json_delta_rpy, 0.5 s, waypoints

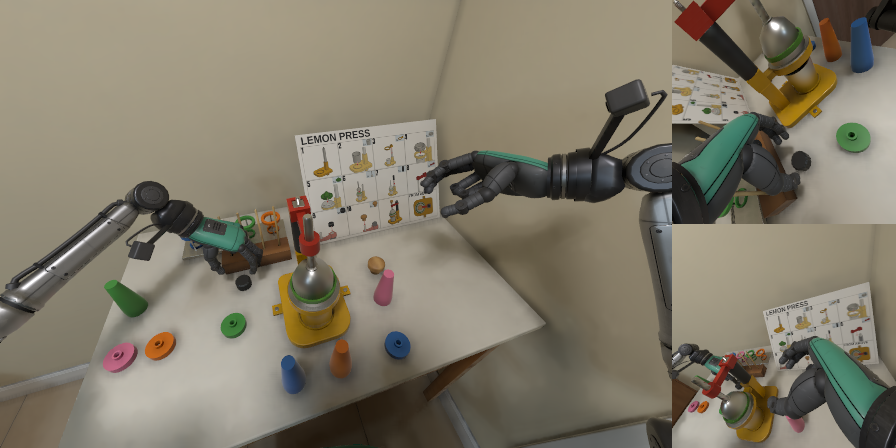R 452 -200 293, -6 83 -56, 100 7 -1, 53, tips 15 13 125, 23 80 125, 6 80 125, -10 40 66, -21 39 59. L 502 186 70, -1 1 -100, -7 100 1, 54, tips 14 -13 125, 24 -81 125, 6 -81 125, -10 -40 66, -21 -39 60. Base. Camera 150 -7 524, 73 -7 -68, -8 -100 1

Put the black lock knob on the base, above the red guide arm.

{"right": {"position": {"x": 0.2, "y": 0.1, "z": -0.1}, "thumb": {"thumb_x": 0.1, "thumb_y": -0.7, "thumb_z": 0.0}, "index": {"index_x": 0.0, "index_y": 0.2, "index_z": 0.0}, "ring": {"ring_x": 0.0, "ring_y": 0.0, "ring_z": 0.1}, "little": {"little_x": 0.6, "little_y": 0.3, "little_z": -0.8}}, "left": {"position": {"x": 2.1, "y": 0.3, "z": -49.5}, "thumb": {"thumb_x": 0.1, "thumb_y": 0.1, "thumb_z": 0.0}, "index": {"index_x": 0.0, "index_y": -0.2, "index_z": 0.0}, "middle": {"middle_x": -0.1, "middle_y": 0.2, "middle_z": -0.1}, "ring": {"ring_x": -0.1, "ring_y": -0.1, "ring_z": 0.0}, "little": {"little_x": 0.3, "little_y": 0.0, "little_z": 0.1}}, "base": {"forward": -0.1, "left": 0.0, "turn_left": 0.0}}
